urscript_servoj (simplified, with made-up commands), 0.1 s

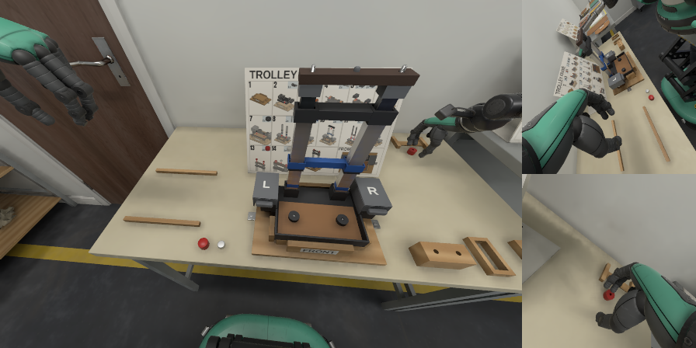R joints 105 61 -102 65 92 -44 5, 676 -458 815, 0 0 -100, 100 0 0, 44, tips 15 17 125, 23 76 126, 6 76 125, -10 41 64, -21 39 59. L joints 108 84 -63 102 130 -99 -49, 408 335 1061, 0 0 -100, -17 99 0, 38, tips 15 -20 125, 24 -73 125, 7 -74 126, -10 -40 66, -21 -39 60. Torso joints 157. Base. Head 5 35. Camera 191 8 1194, 66 7 -75, 9 -100 -2
right: servoj([1.8322, 1.0597, -1.7781, 1.1264, 1.6073, -0.7621, 0.0869])
right: rq_move(137)
right: set_thumb([0.015, 0.017, 0.125])
right: set_index([0.023, 0.076, 0.126])
right: set_middle([0.006, 0.076, 0.125])
right: set_ring([-0.010, 0.041, 0.064])
right: set_little([-0.021, 0.039, 0.059])
left: servoj([1.8933, 1.4694, -1.0930, 1.7798, 2.2662, -1.7259, -0.8523])
left: rq_move(153)
left: set_thumb([0.015, -0.020, 0.125])
left: set_index([0.024, -0.073, 0.125])
left: set_middle([0.007, -0.074, 0.126])
left: set_ring([-0.010, -0.040, 0.066])
left: set_little([-0.021, -0.039, 0.060])
set_torso([0.157])
set_base([0.000, 0.000, 0.0000])
set_head([0.0886, 0.6035])

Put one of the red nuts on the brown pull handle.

right: rq_move(138)
right: set_thumb([0.015, 0.016, 0.125])
right: set_ring([-0.010, 0.041, 0.066])
left: set_ring([-0.010, -0.040, 0.065])
set_base([0.000, 0.000, 0.0001])
